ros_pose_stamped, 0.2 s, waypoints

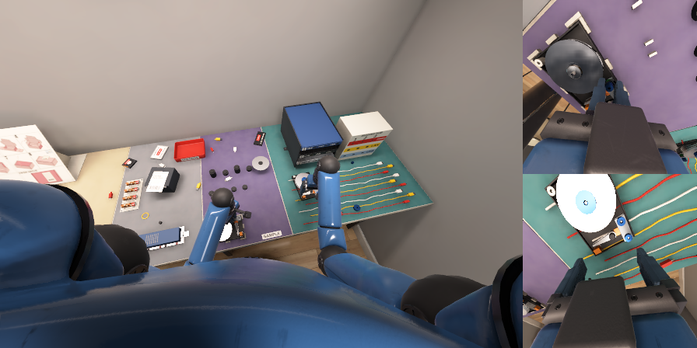R 491 -181 74, 0 1 -100, 8 -100 -1, 94. L 326 180 34, 0 1 -100, 93 -37 -1, 19. Base. Camera 98 10 821, 52 7 -85, 14 -99 0
right_pose: {position: {x: 0.4905, y: -0.1809, z: 0.0737}, orientation: {x: -0.999, y: -0.041, z: -0.002, w: 0.003}}
right_gripper: {position: 0.0940}
left_pose: {position: {x: 0.3257, y: 0.1798, z: 0.0342}, orientation: {x: -0.827, y: -0.562, z: 0.000, w: 0.005}}
left_gripper: {position: 0.0188}
base: {forward: 0.0000, left: 0.0000, turn_left: 0.000}

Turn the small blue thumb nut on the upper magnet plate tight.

left_pose: {position: {x: 0.3256, y: 0.1808, z: 0.0340}, orientation: {x: -0.666, y: -0.746, z: -0.003, w: 0.003}}
